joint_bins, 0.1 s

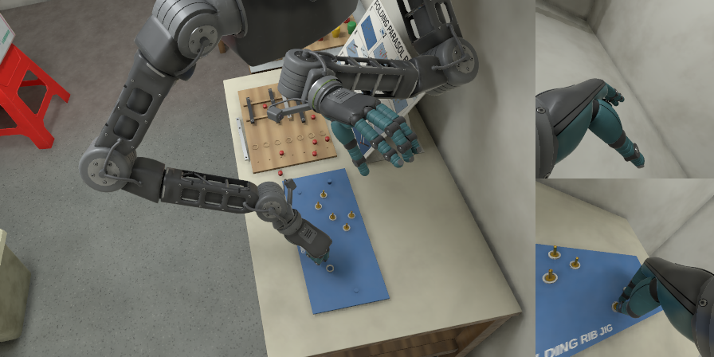R joints -6 55 -49 116 -1 -39 49, 332 -196 37, 1 1 -100, 92 39 2, 0, tips 15 35 125, 17 51 125, 6 43 70, -10 40 62. L joints 53 -6 -81 111 -43 -104 65, 446 -154 505, 84 0 -55, -55 0 -84, 96, tips 15 12 123, 21 -106 124, 4 -106 125, -13 -107 122. Torso joints 536. Base. Camera 702 -471 1048, -52 25 -82, 57 82 -11

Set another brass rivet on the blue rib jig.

128 128 128 128 128 128 128 0 128 126 129 128 128 129 128 128 128 128 128 128 128 128 128 128 128 128 128 255 128 128 128 128 128 128 128 128 128 128 128 128 128 128 128 128
